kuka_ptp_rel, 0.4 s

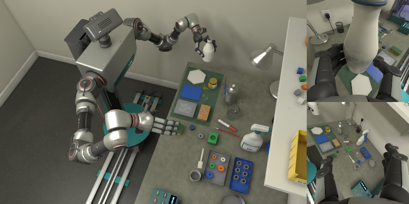R joints 91 64 -43 86 -73 85 -132, 570 -347 544, 57 59 -57, 82 -45 36, 126, tips 0 -75 145, 23 74 147, 0 74 147, -23 74 147. L joints 17 30 15 138 66 -88 85, 555 321 281, 71 -56 -42, -62 -78 0, 59, tips 0 42 145, 23 -32 147, 0 -35 147, -23 -34 147. Torso joints 635. Base. Camera 838 -830 1551, -29 46 -84, 90 42 -9

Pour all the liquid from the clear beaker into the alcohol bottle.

R: PTP_REL {A1 -3.83, A2 0.24, A3 -0.39, A4 4.59, A5 -1.44, A6 -5.36, A7 3.87}
R: GRIP(108.9)
R: SET_thumb({thumb_x 0.0, thumb_y 11.4, thumb_z 0.1})
R: SET_index({index_x 0.0, index_y -8.7, index_z -0.2})
R: SET_middle({middle_x 0.0, middle_y -8.7, middle_z -0.2})
R: SET_ring({ring_x 0.0, ring_y -8.7, ring_z -0.2})
L: PTP_REL {A1 -0.46, A2 -0.65, A3 -1.12, A4 0.07, A5 -0.51, A6 0.57, A7 -0.65}
L: GRIP(43.8)
